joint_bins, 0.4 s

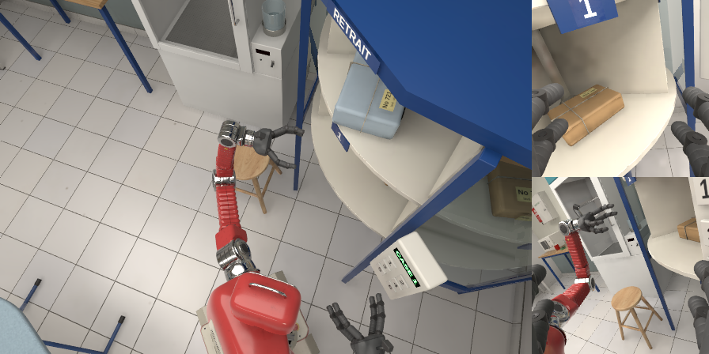R joints 84 47 -10 135 110 -59 125, 374 -81 1131, 19 98 -7, 91 -20 -37, 126, tips 18 -74 147, 18 74 147, -18 74 147, -18 -74 147. L joints 48 68 43 110 -69 84 -110, 441 440 1151, 79 -60 -11, -60 -75 -27, 106, tips 18 63 148, 18 -59 148, -18 -59 148, -18 59 148. Torso joints 183. Camera 169 -59 2206, 12 39 -91, 91 -41 -6

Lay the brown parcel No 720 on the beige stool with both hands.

128 128 128 128 128 128 128 255 128 128 128 128 128 128 128 128 128 128 128 128 142 141 56 110 125 73 117 216 128 127 127 128 129 128 128 129 128 128 127 128 128
